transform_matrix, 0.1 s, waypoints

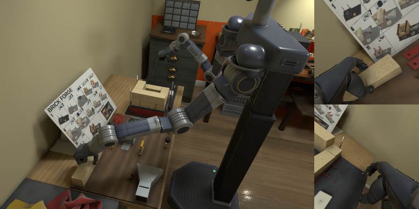R 460 -383 193, 0 0 -100, 100 0 0, 64, tips 15 7 125, 24 86 125, 6 86 125, -10 40 66, -21 39 59. L 641 396 50, 0 0 -100, -100 0 0, 43, tips 15 -18 124, 24 -76 125, 6 -76 125, -10 -40 61, -21 -40 56. Base. Camera 276 930 832, 12 -80 -59, -98 -20 8
right matrix: 0.003 1.000 0.003 0.460 1.000 -0.003 0.002 -0.383 0.003 0.003 -1.000 0.193; gripper: 0.064; thumb: 0.015 0.007 0.125; index: 0.024 0.086 0.125; middle: 0.006 0.086 0.125; ring: -0.010 0.040 0.066; little: -0.021 0.039 0.059
left matrix: -0.001 -1.000 0.000 0.641 -1.000 0.001 -0.004 0.396 0.004 0.000 -1.000 0.050; gripper: 0.043; thumb: 0.015 -0.018 0.124; index: 0.024 -0.076 0.125; middle: 0.006 -0.076 0.125; ring: -0.010 -0.040 0.061; little: -0.021 -0.040 0.056
base: 0.000 0.000 0.000

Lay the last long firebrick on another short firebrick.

right matrix: 0.003 1.000 -0.001 0.461 1.000 -0.003 0.004 -0.384 0.004 -0.001 -1.000 0.193; gripper: 0.065; thumb: 0.015 0.007 0.124; ring: -0.010 0.040 0.065
left matrix: -0.001 -1.000 0.000 0.641 -1.000 0.001 0.005 0.395 -0.005 0.000 -1.000 0.049; gripper: 0.029; thumb: 0.020 -0.064 0.106; index: 0.021 -0.050 0.118; middle: 0.005 -0.051 0.116; ring: -0.010 -0.041 0.058; little: -0.021 -0.040 0.053
base: 0.000 -0.001 0.000
